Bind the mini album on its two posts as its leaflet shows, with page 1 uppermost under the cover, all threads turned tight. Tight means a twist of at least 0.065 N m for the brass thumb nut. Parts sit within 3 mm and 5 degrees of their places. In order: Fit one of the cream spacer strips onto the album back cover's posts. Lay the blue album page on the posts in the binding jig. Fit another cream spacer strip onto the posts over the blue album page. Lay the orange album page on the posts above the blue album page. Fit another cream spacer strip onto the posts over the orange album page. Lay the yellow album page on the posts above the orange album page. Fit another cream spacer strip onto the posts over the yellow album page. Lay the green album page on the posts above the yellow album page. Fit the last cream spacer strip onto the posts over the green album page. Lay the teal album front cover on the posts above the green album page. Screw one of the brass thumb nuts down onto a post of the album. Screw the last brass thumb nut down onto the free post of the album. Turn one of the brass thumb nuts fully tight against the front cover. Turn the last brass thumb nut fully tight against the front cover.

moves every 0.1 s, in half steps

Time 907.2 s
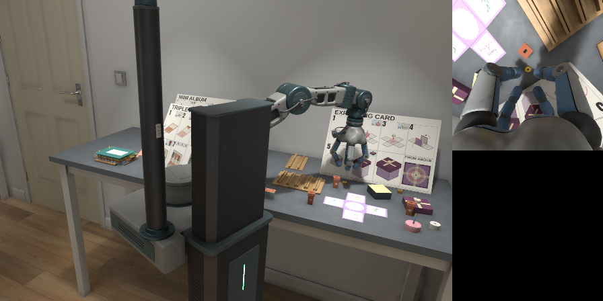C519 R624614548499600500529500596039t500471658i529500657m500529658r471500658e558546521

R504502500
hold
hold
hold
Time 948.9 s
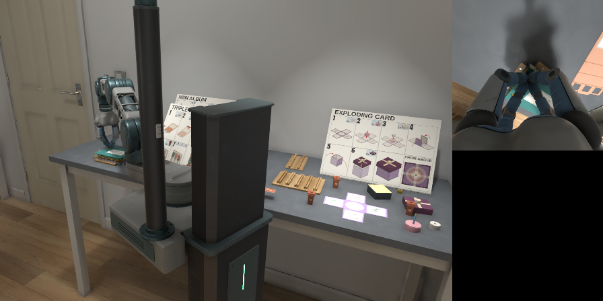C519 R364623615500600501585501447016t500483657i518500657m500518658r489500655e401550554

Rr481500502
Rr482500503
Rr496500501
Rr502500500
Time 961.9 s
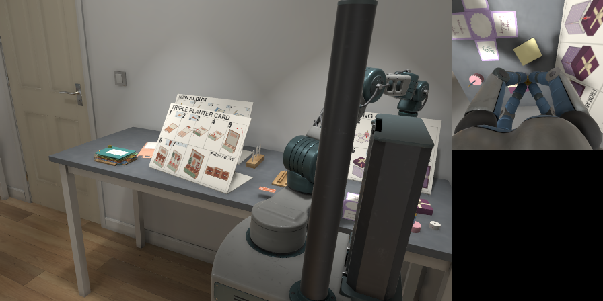C519 R656601522500600500595500531012t500485657i516500657m500516657r485500658e596527483

B551499474
R500500500 B557499472
B562498468
B565498466
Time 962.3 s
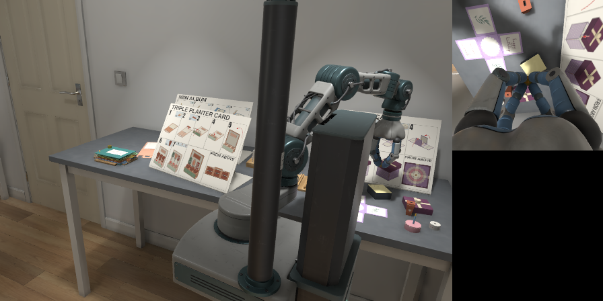C519 R643601523500600500597500523012t500485657i516500657m500516657r485500658e580527490

B566498466
B566498467
B565498466
B563498467
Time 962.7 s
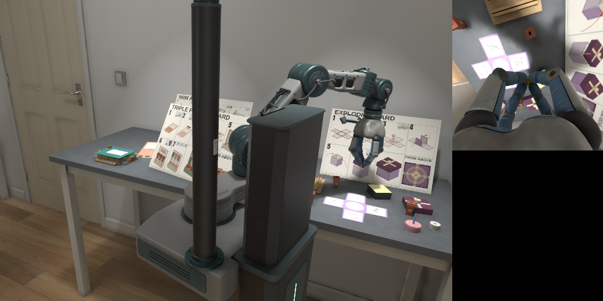C519 R628601526500600500599500512012t500485657i516500657m500516657r485500658e561527500

B560498470
Rt500503499i492500496m501492496 B555498473
B548499476
B540499480
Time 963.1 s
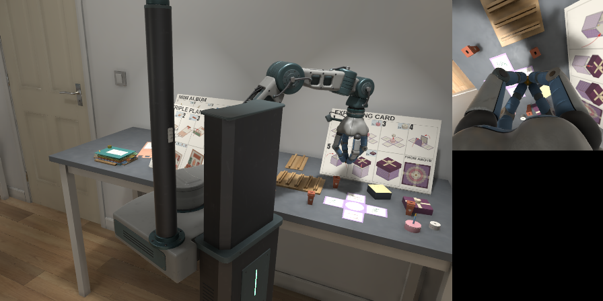C519 R616601530500600500600500504012t500484657i516500657m500516657r485500658e546527510

B532499484
R500500500 B524499488
B514500494
hold
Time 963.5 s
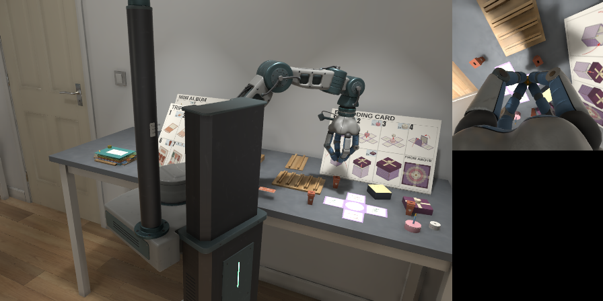C519 R609601533500600500600500500013t500484657i516500657m500516657r485500658e540527515

Rm501493497
hold
hold
hold
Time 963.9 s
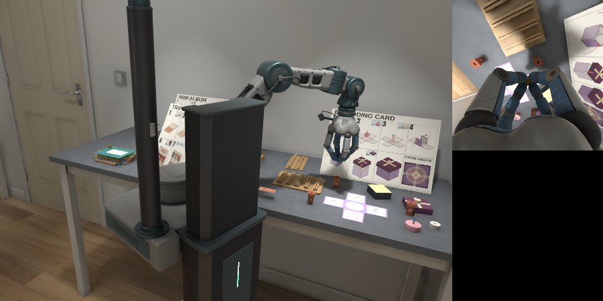C519 R609601533500600500600500500013t500484657i516500657m500516657r485500658e540527515

hold
R480488485500492500500 B500500500
R456476467500482500500
R426460451499470498500m501493496r509500495
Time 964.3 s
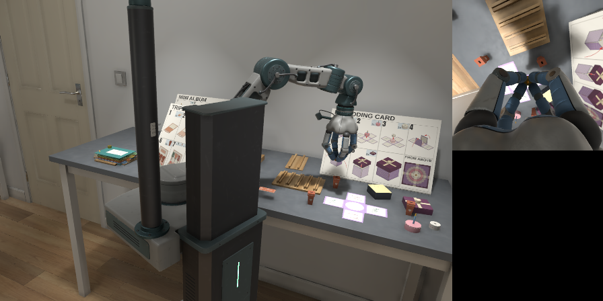C519 R605599530500600500600500506013t500484657i516500657m500516657r485500658e535523513

R404452441498458496500m501493496
R384448441496450495500m501493497
R376450447494444496500m501493497r508500496
R370456459491438495500
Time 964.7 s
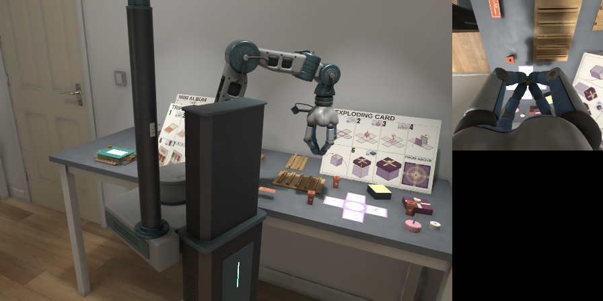C519 R586590520504600500594496535013t500484657i516500657m500516657r485500657e509511508

R367460470489434494500m501493497
R360466484487428495500m501493497e350508471
R358472498485426496500m501493497
R360480512483422497500m501493497
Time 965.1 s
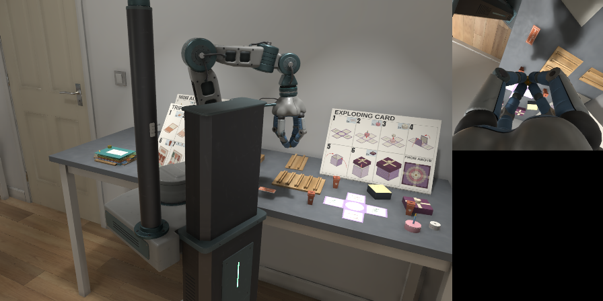C519 R557582515511599496566496575013t500484657i516500657m500516657r485500657e476512502

R361486527480420496500m501493497
R362494540479416497500m501493497
R364500548476414500500m501493497
R364506554475414503500m501493496
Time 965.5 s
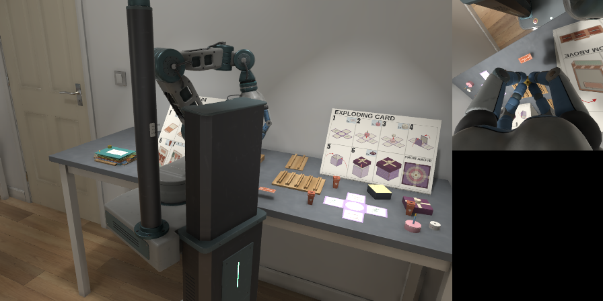C519 R525580522520598491504509600013t500484657i516500657m500516657r485500657e454519495

R367508560473412504500m501493496
R370510563474410506500m501493496
R372514566473410508500m501493497
R373516568474410510500m501493497
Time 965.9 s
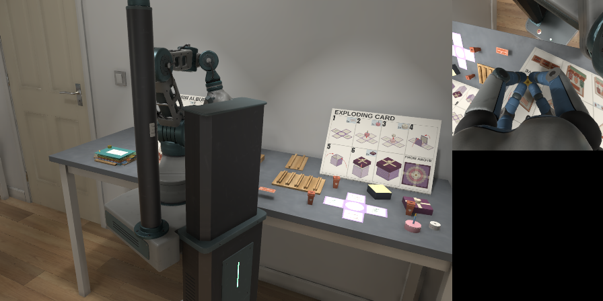C519 R502582534525596488450523584013t500484657i516500657m500516657r485500657e448518491

R374518570475408512500m501493497
R374520570475408514500m501493497
R373522568477408517500m501493497
R373522568480408518500m501493497
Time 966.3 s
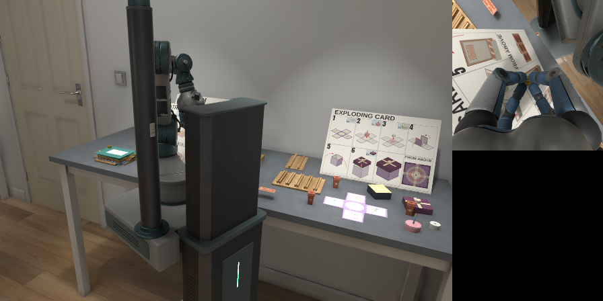C519 R476586548526596486409529530013t500484657i516500657m500516657r485500657e449514496

R375524567481408520500m501493497
R374524565483410521500m501493496
R373526564486412522500m501493496
R371526560489412523500m501493497
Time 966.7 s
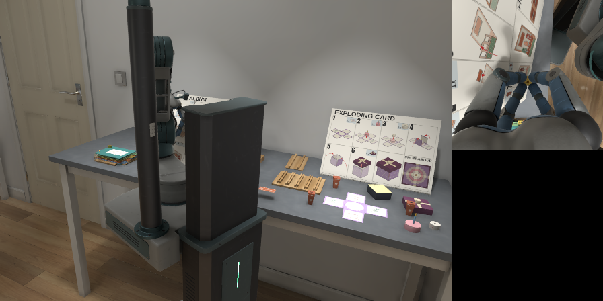C519 R446592564521597488411514457013t500484657i516500657m500516657r485500657e447511506

R370526558490414522500m501493497
R370528556495416522500m501493497
R369530555497418521500m501493497
R370530552498420519500m502493497
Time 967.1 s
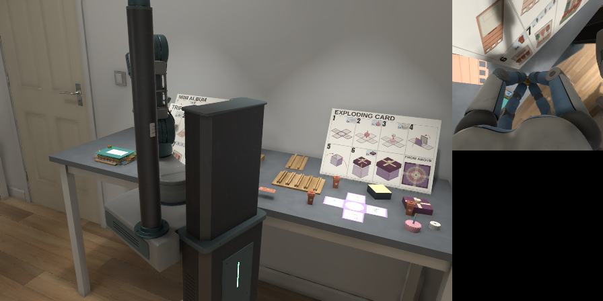C519 R419598576513599493452500412013t500484657i516500657m500516657r485500657e440510520

R369532550498424519500m502493497
R366532549500428518500m502493497
R366534549503432516500m502493497
R367536546504436514500m502493497
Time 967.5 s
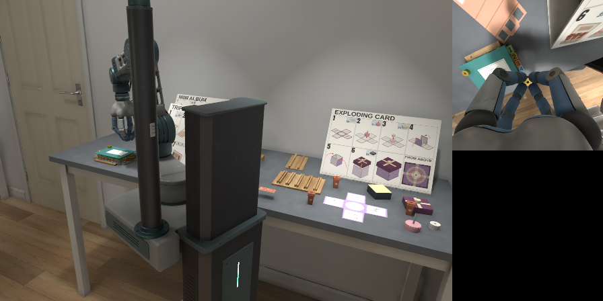C519 R392605587505600497503497400013t500484657i516500657m500516657r485500657e428514534

R368538544502440510500m502493497
R369538541502446508500m502493497
R376538538503454507500t500504498m502493497
R401534529503466505500m502493497
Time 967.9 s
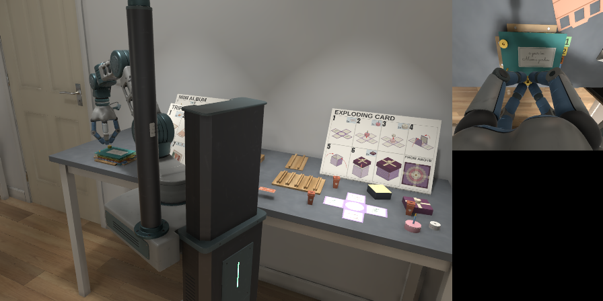C519 R366613596501600499541498409013t500484657i516500657m500516657r485500657e411525546

R431528519502480504500m502493497
R465518510501490502500m502493497
Rm502493497
R496500502m502493496
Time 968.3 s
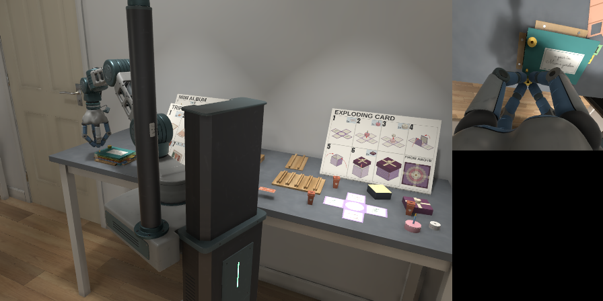C519 R357617598501600499550499413012t500485657i516500657m500516657r485500657e405532549

Rm502493496
Rm502493497
R501506506501500502500m502493497
R502516514m502493497
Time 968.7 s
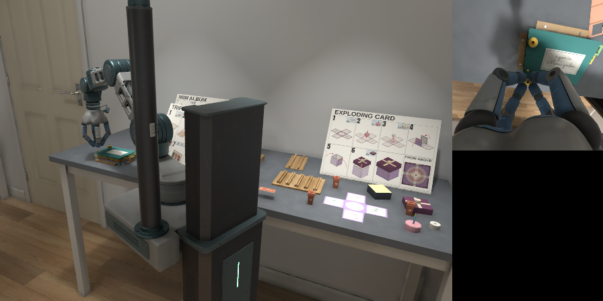C519 R356617599500600500550500413012t500485657i516500657m500516657r485500657e405532550

R503520516m502493497
R502518508m502493497
R501512502m502493497
R500508500m502493497
